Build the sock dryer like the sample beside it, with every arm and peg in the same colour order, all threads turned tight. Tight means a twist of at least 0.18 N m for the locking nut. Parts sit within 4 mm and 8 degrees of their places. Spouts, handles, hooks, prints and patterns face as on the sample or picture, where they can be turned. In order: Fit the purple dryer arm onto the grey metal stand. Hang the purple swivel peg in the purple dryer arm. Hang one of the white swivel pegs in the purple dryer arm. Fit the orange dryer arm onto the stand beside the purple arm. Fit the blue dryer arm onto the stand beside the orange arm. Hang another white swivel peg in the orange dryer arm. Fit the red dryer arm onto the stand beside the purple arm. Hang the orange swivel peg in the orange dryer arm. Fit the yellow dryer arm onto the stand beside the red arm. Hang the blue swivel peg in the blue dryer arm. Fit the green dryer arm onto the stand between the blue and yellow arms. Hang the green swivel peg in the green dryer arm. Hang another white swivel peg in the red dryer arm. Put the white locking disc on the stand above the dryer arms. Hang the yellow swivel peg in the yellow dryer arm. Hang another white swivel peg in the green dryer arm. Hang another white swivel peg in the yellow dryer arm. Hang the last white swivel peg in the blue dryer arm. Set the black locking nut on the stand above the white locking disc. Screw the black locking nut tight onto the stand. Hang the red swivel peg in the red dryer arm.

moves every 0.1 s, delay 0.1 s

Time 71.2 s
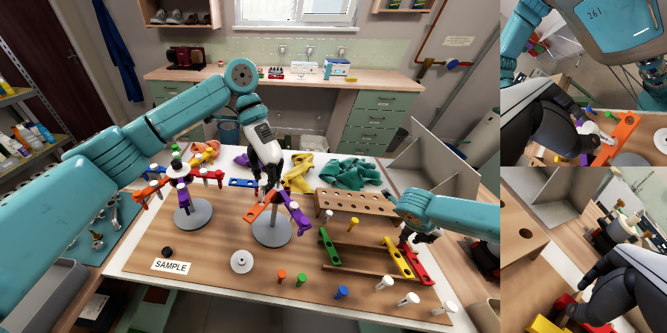C541 R627637323500600500600500499013t515527624i515566625m506544575e622550264 L508575326500600499439500579008t515469624i515436625m507456565e440548313 E508541

R499507500 L500501500499499499500
R498513500 L499503500499498498500
R498515500 L499506500499499499500
R499512500t500503500i500497500 L500509500
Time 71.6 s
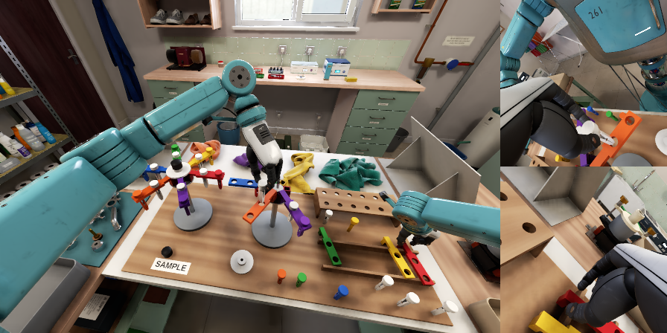C541 R626641323500600499600500498013t515527624i515566625m506544575e621552265 L508575326501600498438502578008t515469624i515436625m507456565e439549313 E508541

R500508500t500504499i500497499m500500499 L501513500
Rt501510498i501491498m500500497 L500517500
Rt500503500i500496500m500499500 L500520500
Rt500502500i500498500m500499500 L500520500
